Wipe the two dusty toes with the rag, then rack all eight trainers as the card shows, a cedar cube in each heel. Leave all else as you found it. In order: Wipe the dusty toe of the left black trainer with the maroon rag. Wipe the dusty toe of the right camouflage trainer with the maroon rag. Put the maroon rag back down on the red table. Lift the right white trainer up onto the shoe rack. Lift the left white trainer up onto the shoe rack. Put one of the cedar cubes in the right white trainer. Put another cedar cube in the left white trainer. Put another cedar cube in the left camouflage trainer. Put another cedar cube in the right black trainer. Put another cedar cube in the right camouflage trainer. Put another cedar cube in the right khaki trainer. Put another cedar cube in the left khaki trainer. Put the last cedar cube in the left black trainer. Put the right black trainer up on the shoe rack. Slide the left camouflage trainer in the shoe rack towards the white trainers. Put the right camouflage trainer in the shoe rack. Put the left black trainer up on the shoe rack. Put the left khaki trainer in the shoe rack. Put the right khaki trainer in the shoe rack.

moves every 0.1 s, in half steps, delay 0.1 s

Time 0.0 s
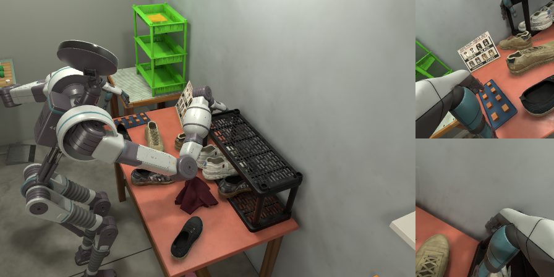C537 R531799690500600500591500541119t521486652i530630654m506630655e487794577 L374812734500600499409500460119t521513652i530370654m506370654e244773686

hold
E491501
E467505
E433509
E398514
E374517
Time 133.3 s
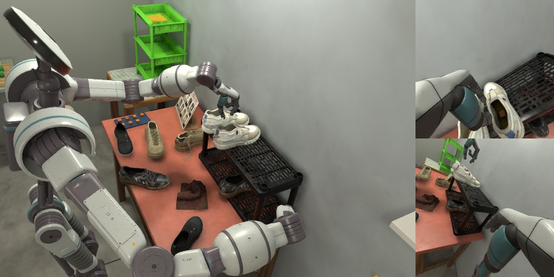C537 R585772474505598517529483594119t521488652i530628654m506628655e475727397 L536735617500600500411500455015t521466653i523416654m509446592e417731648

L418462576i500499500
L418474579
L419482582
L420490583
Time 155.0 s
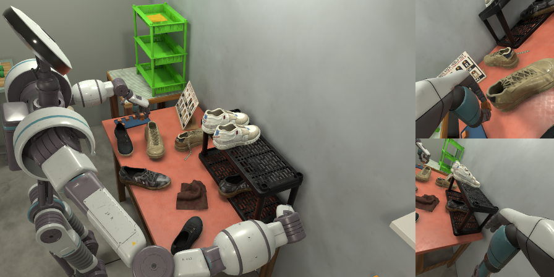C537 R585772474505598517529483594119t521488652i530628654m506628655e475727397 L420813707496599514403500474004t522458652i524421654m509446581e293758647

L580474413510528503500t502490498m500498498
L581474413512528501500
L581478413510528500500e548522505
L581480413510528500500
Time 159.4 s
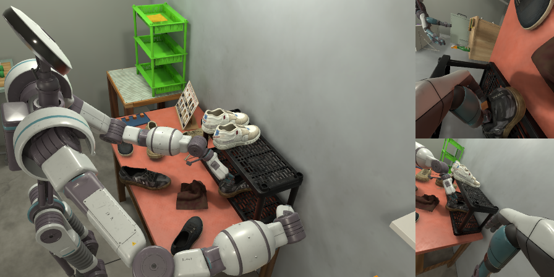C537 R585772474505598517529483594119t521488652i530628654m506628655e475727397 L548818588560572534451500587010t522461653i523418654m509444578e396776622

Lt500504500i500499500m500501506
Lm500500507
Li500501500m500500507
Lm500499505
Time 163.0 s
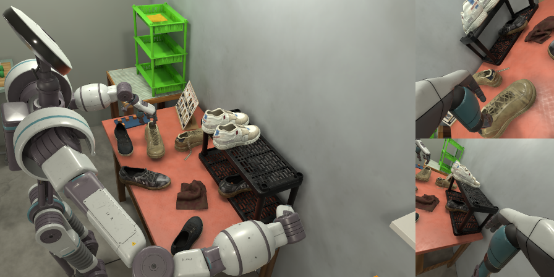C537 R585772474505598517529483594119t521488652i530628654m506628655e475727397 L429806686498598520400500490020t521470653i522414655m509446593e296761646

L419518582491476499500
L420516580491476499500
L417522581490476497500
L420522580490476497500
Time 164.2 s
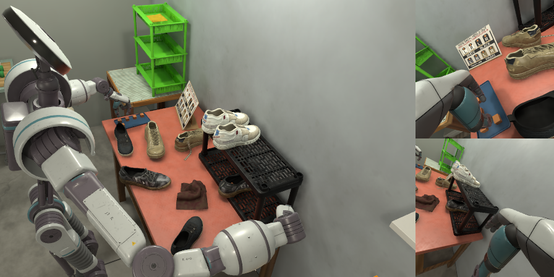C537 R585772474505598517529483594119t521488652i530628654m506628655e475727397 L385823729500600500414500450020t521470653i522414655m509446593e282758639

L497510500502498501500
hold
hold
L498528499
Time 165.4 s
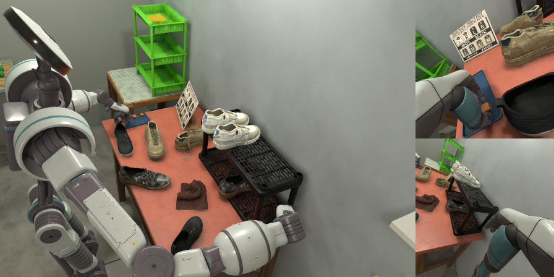C537 R585772474505598517529483594119t521488652i530628654m506628655e475727397 L384843729500600500415500448013t522465653i523417655m509446593e287766635

Lt500496500i501504500
Lt500496500i500504500
Lt500496500i500504500
Lt500499499i500501499
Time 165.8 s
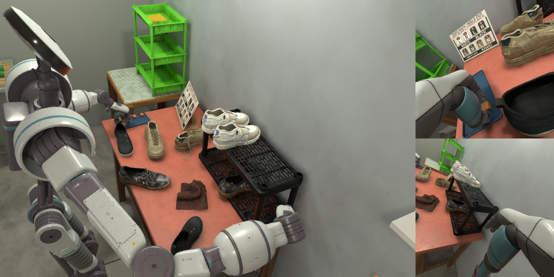C537 R585772474505598517529483594119t521488652i530628654m506628655e475727397 L384843729500600500415500448007t522461653i523422655m509446593e287766635

Lt501495498i501505498m500500498
L500498500t501490497i502510497m500501496
L500476500t501489497
L501452498500502500500m500500496
L512424487500508500500m500500496
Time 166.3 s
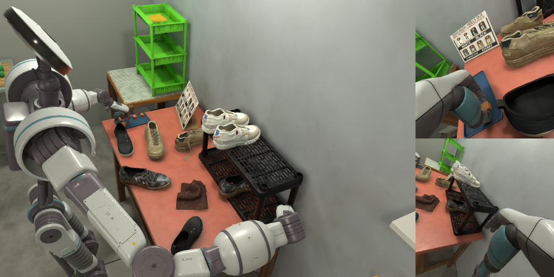C537 R585772474505598517529483594119t521488652i530628654m506628655e475727397 L384840729500600500415500448005t522460653i524423654m509447589e287765635

L527414470500516500500i501510497m500500496
L544414450500524500500m500500496
L557426435497526500500
L565440421497528500500m500500496
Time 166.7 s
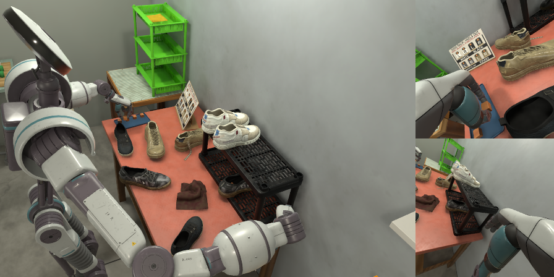C537 R585772474505598517529483594119t521488652i530628654m506628655e475727397 L390823722500600501409500459005t522460653i524423654m509446584e282759638

L567448415498528499500
L566456409498530499500m500500497
L565462406497530500500m500499498
L565468404497532500500
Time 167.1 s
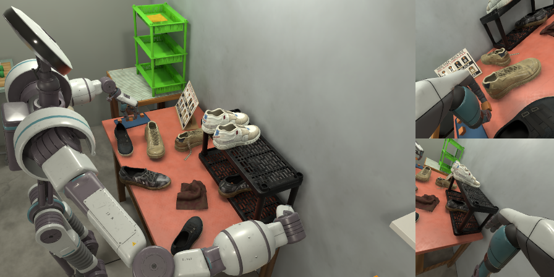C537 R585772474505598516529483594119t521488652i530628654m506628655e475727397 L403813705500600501403500478005t522460653i524423654m509446581e281756641

L565470404498532499500
L563474400498534499500m500499499
L562476397498534499500e529502518
L559478397498534499500e533504519
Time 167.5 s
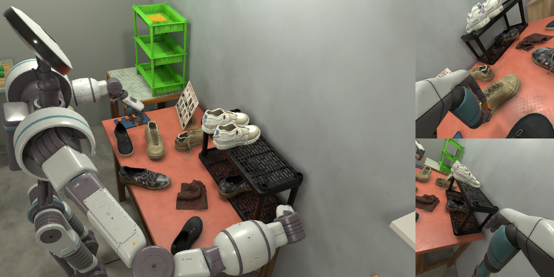C537 R585772474505599516529483594119t521488652i530628654m506628655e475727397 L414808687500600501400500497006t522460653i524423654m509445580e285754645

L558480396498534499500e538506520
L556482395497536500500e544506522
L557484393497536500500e550512519
L557484393498536499500e554516517
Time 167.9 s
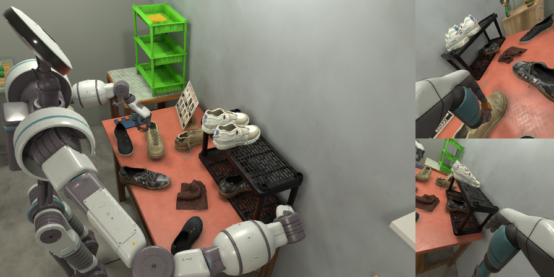C537 R585772474505599516529483594119t521488652i530628654m506628655e475727397 L427803663500600501403499524006t522460653i524423654m509445579e292755649

L553490393497538500500e559522513
L551488391497538500500e565526510
L551486392498538499500e573530506
L550492390498536499500e576534501
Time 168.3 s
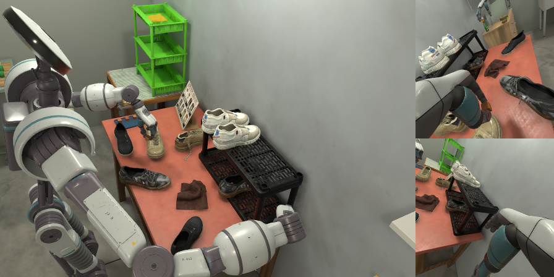C537 R585772474505598516529483594119t521488652i530628654m506628655e475727397 L437800642500600501413499549006t522460653i524423654m509445579e304759652

L550494390497536500500e582538495
L550490390497538500500e587538492
L547492391498538499500e591538487
L545498390498536499500e593536484
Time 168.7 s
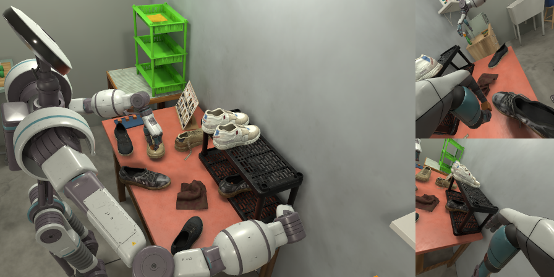C537 R585772474505598516529483594119t521488652i530628654m506628655e475727397 L446798622500600500426500567006t522460653i524423654m509445579e320766651

L545496390499536502500e597534479
L547494391499536502500e600532474
L545498390498536499500e602530468
L544504388498536499500e600530464
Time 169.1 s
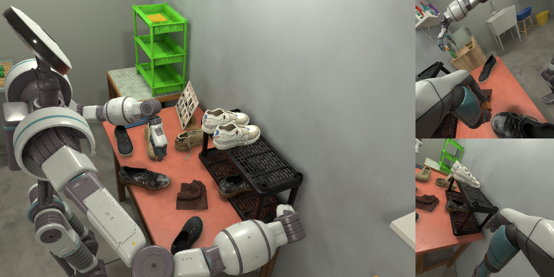C537 R585771474505598517529483594119t521488652i530628654m506628655e475727397 L455797600500600501446499584006t522460653i524423654m509445579e340773647

L544500388498536499500e603524461
L545498390500536500500e604518455
L544502388499534502500e602516451
L544506388499534502500e600514447
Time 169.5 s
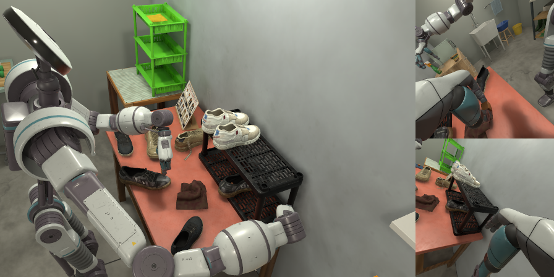C537 R585772474505598516529483594119t521488652i530628654m506628655e475727397 L465798574500600501472499596006t522460653i524423654m509445579e361778639

L542508387498534499500e598512443
L543506390498534499500e596506439
L543508390498532499500e594502435
L543510390500530500500e592498431
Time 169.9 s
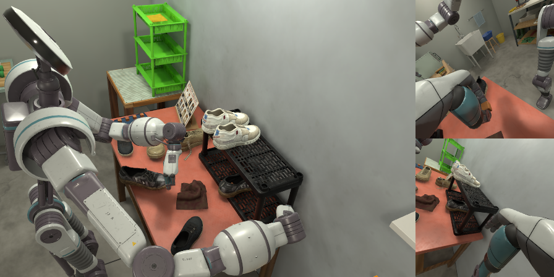C537 R585772474505599516529483594119t521488652i530628654m506628655e475727397 L474799551500600500496500600006t522460653i524423654m509445579e381780628

L544514388500530500500e591492432
L545514390498530499500e597472452
L544518391498528499500e592468451
L543524396498528499500
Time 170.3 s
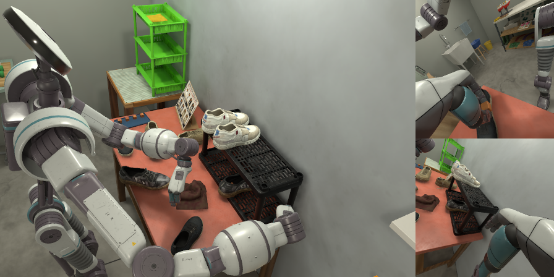C537 R585772474505599516529483594119t521488652i530628654m506628655e475727397 L482802528500600500518500598006t522460653i524423654m509445579e401778615

L541532396498526499500
L540538403498524499500
L535544417498522499500e558476433
L524546443498516499500e546470467
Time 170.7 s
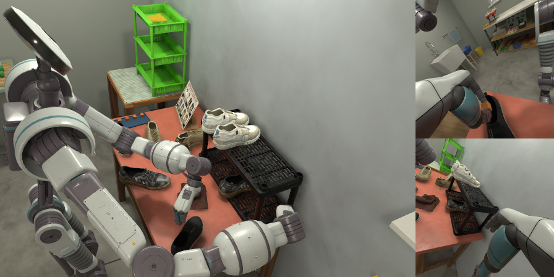C537 R585772474505599516529483594119t521488652i530628654m506628655e475727397 L491809508499600500536500593006t522460653i524423654m509445579e417773599

L514542471500510497500e534470495
L506526492e516484505
L500508500498502499500
L499500502
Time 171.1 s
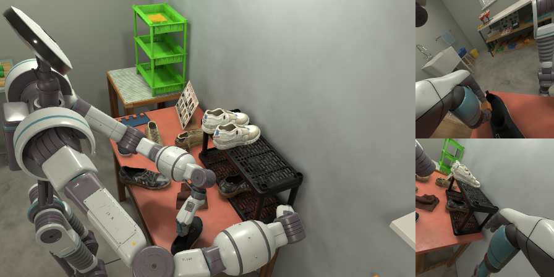C537 R585772474505599516529483594119t521488652i530628654m506628655e475727397 L494816502500600500542500591006t522460653i524423654m509445579e424768595

hold
L500504500
L498522499
L496540499
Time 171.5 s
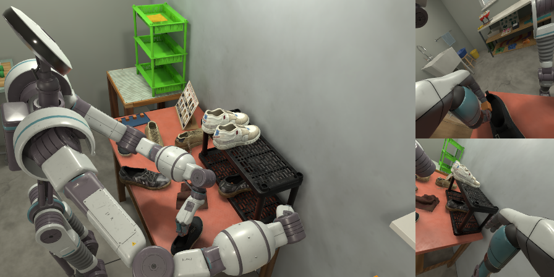C537 R585772474505598517529483594119t521488652i530628654m506628655e475727397 L493817502500600500542500591006t522460653i524423654m509445579e424768595

L494552498
L495552496e496502502
L497546498e507490510
L500536500t501493498i501507498e506490509
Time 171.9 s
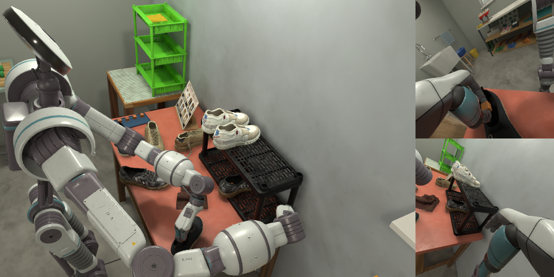C537 R585772474505598517529483594119t521488652i530628654m506628655e475727397 L492827501500600500542500591006t522460653i524423654m509445579e422770594

L500528500500498500500t500498499i500502499
L500520500t500501500i500499500
L500510500
Lt500501500i500499500
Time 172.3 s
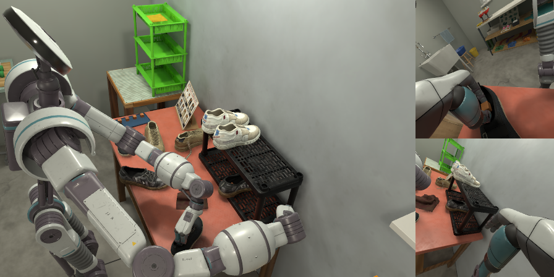C537 R585772474505598516529483594119t521488652i530628654m506628655e475727397 L492832502500600500541500591008t521461653i524421654m509445579e423769595

Lt500501500i500499500
Lt500502500i500498500
hold
Lt500502500m500500502
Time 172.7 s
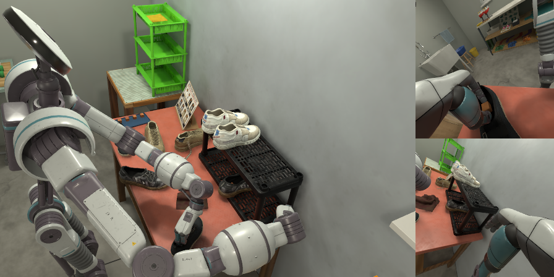C537 R585772474505598517529483594119t521488652i530628654m506628655e475727397 L492833501500600500541500591010t521463653i524420654m509445579e423769595

Lt500502500m500501507
L500496500i499499500m500500507
L500476500t500502500m500500507
L499452502m500500503
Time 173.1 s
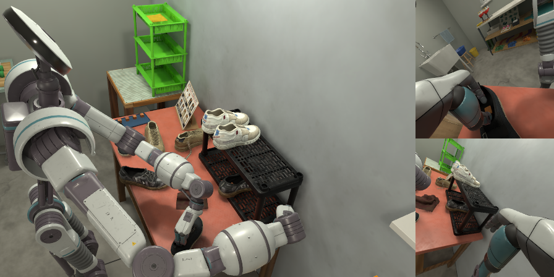C537 R585772474505598517529483594119t521488652i530628654m506628655e475727397 L492832501500600500541500591012t521465653i524419654m509445585e423769595

L499424509500498500500m500500503
L498410520500494500500m500500503
L496416554500486500500
L492438586500480500500t500503500i499497500m500500503
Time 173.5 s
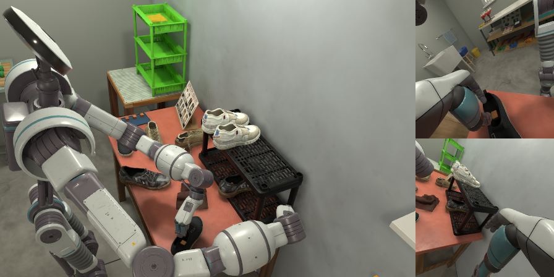C537 R585772474505598517529483594119t521488652i530628654m506628655e475727397 L492816504501600500539500592014t521466653i523418654m509445589e424766600

L489462611499476502500t500505500i499496500
L487472617499476502500m500500502
L484480617499474502500e439494594
L483484616502472501500i500499500e434492591
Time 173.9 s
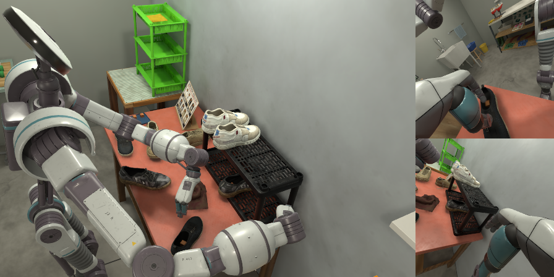C537 R585772474505598517529483594119t521488652i530628654m506628655e475727397 L490808526500600500523500597020t521470653i522414654m509445592e415766617

L482486618502472501500
L482488618500472500500
L479492618500472500500
L479494618499470502500
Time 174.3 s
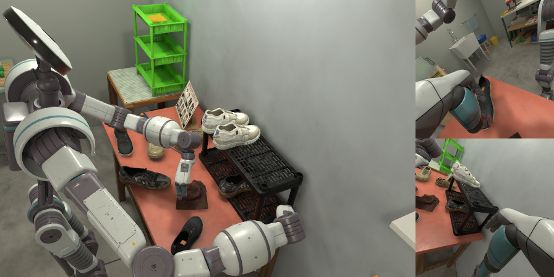C537 R585772474505598517529482594119t521488652i530628654m506628655e475727397 L487805547501600500505500600020t521470653i523414655m509445592e401764634

L478496615500470503500
L477496617502470501500
L476498616500470500500
L476498616500468500500
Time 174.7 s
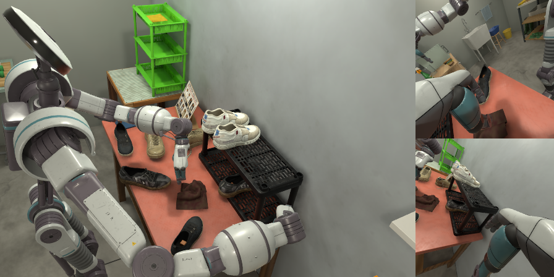C537 R585772474505598517529483594119t521488652i530628654m506628655e475727397 L482804574500600500481500598020t521470653i523414655m509445592e384762648

L474498614500468500500
L473498616502466501500
L473500616500466500500
L471502615501466498500e419468540
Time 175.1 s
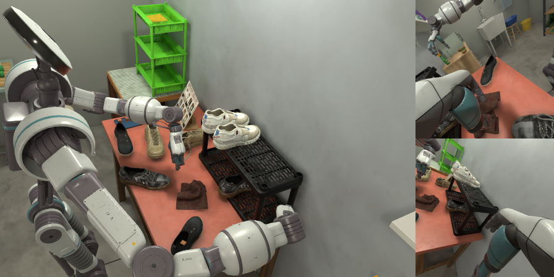C537 R585772474505598517529483594119t521488652i530628654m506628655e475727397 L477804597499600500459500591020t521471653i523414655m509445592e366758658

L470502614501466498500
L471500615502466501500
L470502614500466500500
L470502607500468500500
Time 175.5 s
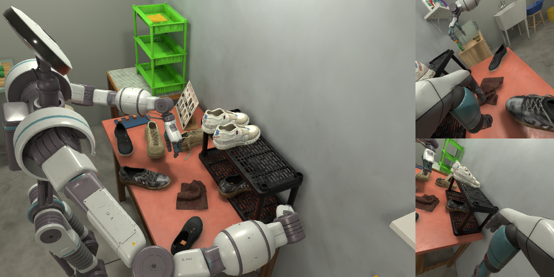C537 R585772474505598517529483594119t521488652i530628654m506628655e475727397 L471804621500600500438500578020t521471653i523414655m509445592e350752665

L478502568500480500500
L493500527
hold
hold
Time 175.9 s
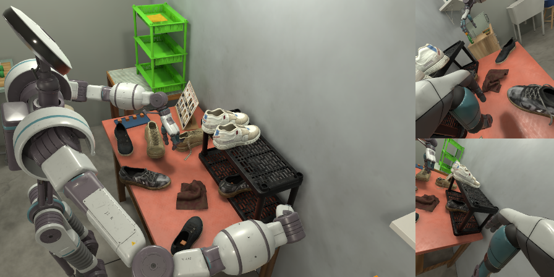C537 R585772474505598517529483594119t521488652i530628654m506628655e475727397 L467804633500600499429501570021t521471653i523414655m509445592e340748668

hold
hold
L486502544500486500500
L473502589500472500500
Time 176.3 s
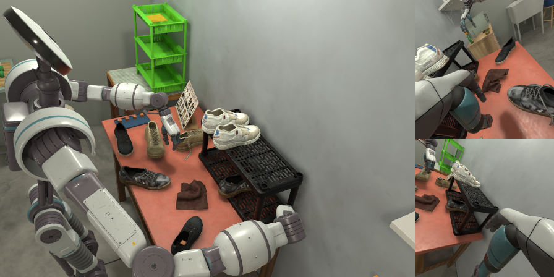C537 R585772474505598517529483594119t521488652i530628654m506628655e475727397 L468804633500600499429500570021t521471653i523414655m509445592e341748668

L463504616500464500500
L461504615501464498500
L461504612501466498500
L461504612500466500500
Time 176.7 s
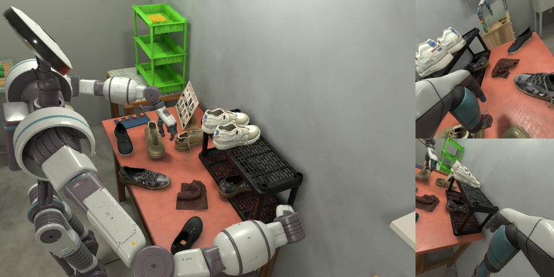C537 R585772474505598517529483594119t521488652i530628654m506628655e475727397 L461805653500600499415500553021t521471653i523414655m509445592e329742671

L462506611500466500500e455460512
L461506612503466500500
L459506611503466500500
L458508610500466500500
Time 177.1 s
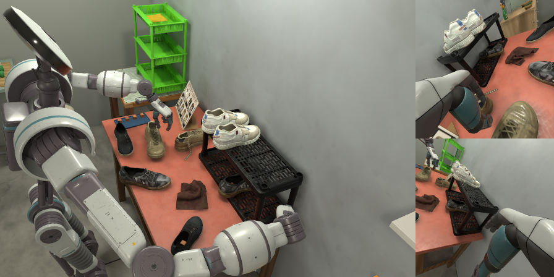C537 R585772474505598517529483594119t521488652i530628654m506628655e475727397 L453806678500600500404500529021t521471653i523414655m509445592e320734673

L456508609500468500500
L454508608502468501500
L454508608503468500500
L453510606503468500500
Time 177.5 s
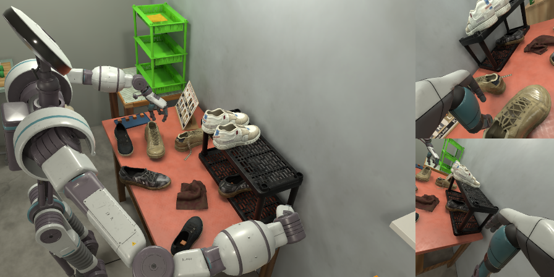C537 R585772474505598517529483594119t521488652i530628654m506628655e475727397 L444808701499600499400500506021t521471653i523414655m509445592e313729674

L450510607501470498500
L451512605500470500500
L448514606502470501500e493486503
L448516603502472501500
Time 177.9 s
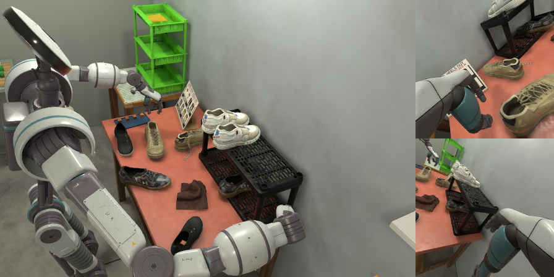C537 R585772474505598517529483594119t521488652i530628654m506628655e475727397 L435810720500600499401500487021t521471653i523414655m509445592e310726674

L445516603503472500500
L445522601502472501500
L443526599502474501500
L445528596500476500500
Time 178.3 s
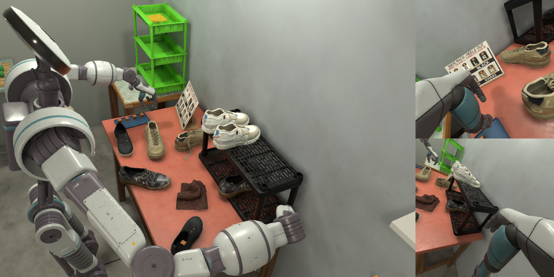C537 R585772474505598517529483594119t521488652i530628654m506628655e475727397 L424814741500600499406500467021t521471653i523414655m509445592e310726674

L448536589503476500500
L453546575503480500500
L466548550502484501500
L480542528502490501500
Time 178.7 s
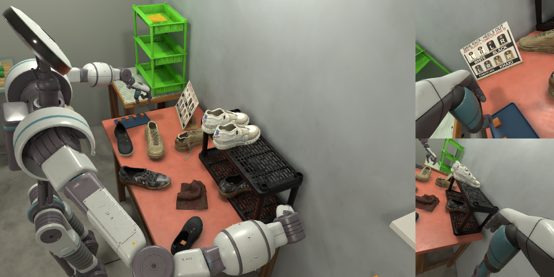C537 R585772474505598516529483594119t521488652i530628654m506628655e475727397 L412822761500600499413500451021t521471653i523414655m509445592e314731673

L495526511502494501500
hold
hold
hold
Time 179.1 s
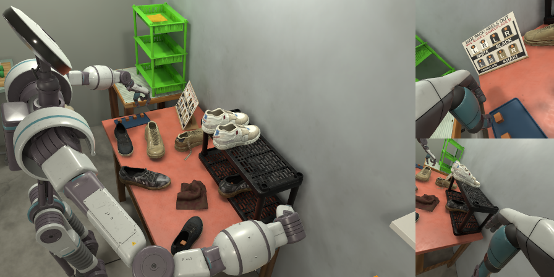C537 R585772474505598517529483594119t521488652i530628654m506628655e475727397 L411826763500600499415500448021t521471653i523414655m509445592e317735672

hold
Le498508496
Le500522490
Le503536482
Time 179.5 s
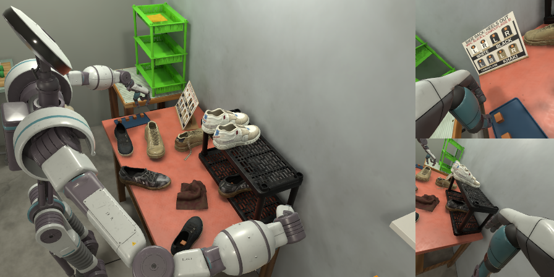C537 R585772474505598516529483594119t521488652i530628654m506628655e475727397 L411826763500600500415500448021t521471653i523414655m509445592e317735672

Le505540479
Le507540480
L498504499e510540480
Le511542478
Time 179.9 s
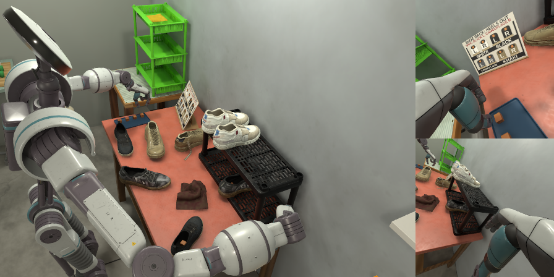C537 R585772474505598517529483594119t521488652i530628654m506628655e475727397 L411826763500600500415500448021t521471653i523414655m509445592e318742668

Le515540476
L498504499e513530482
Le506514492
hold
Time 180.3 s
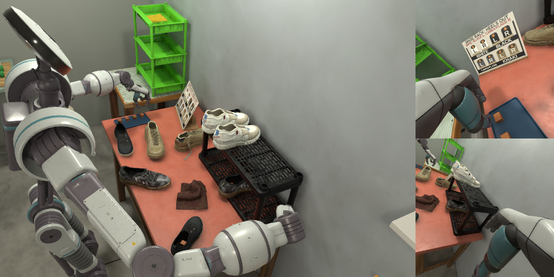C537 R585772474505598517529483594119t521488652i530628654m506628655e475727397 L411826763500600500415500448021t521471653i523414655m509445592e320750664

hold
hold
hold
L499526492
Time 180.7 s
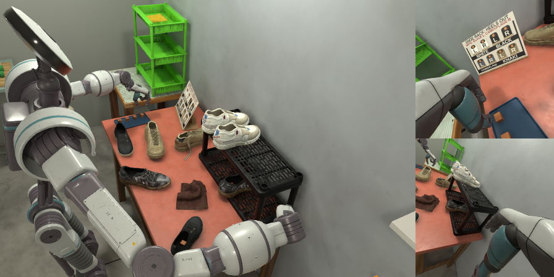C537 R585772474505598517529483594119t521488652i530628654m506628655e475727397 L411826763500600500415500448021t521471653i523414655m509445592e320751664

L498552486
L496568485
L497562493i500501500
L501548498t500496500i500504500
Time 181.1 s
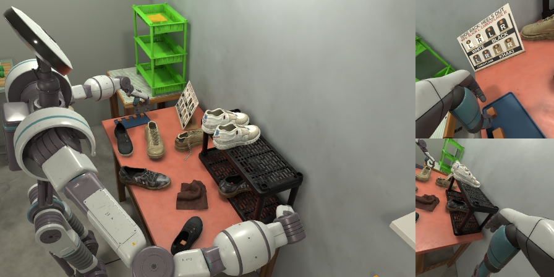C537 R585772474505598516529483594119t521488652i530628654m506628655e475727397 L410835761500600500415500448021t521471653i523414655m509445592e322754662

L501536498
L499516502i500504500
L498508499t500497501i500499500
Li500499500
